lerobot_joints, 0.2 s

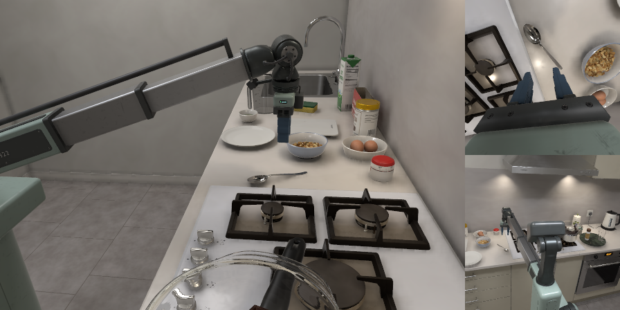R joints -10 106 215 234 4 -106 16, 944 176 143, -1 6 -100, 8 99 6, 42. Camera 951 -730 502, -15 90 -42, 99 14 -4
{"j1.pos": -10.3, "j2.pos": 106.5, "j3.pos": 214.9, "j4.pos": 234.1, "j5.pos": 3.8, "j6.pos": -106.2, "j7.pos": 16.0, "grip.pos": 44}

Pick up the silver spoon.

{"j1.pos": -11.4, "j2.pos": 105.3, "j3.pos": 215.6, "j4.pos": 234.5, "j5.pos": 1.9, "j6.pos": -106.8, "j7.pos": 7.1, "grip.pos": 39}
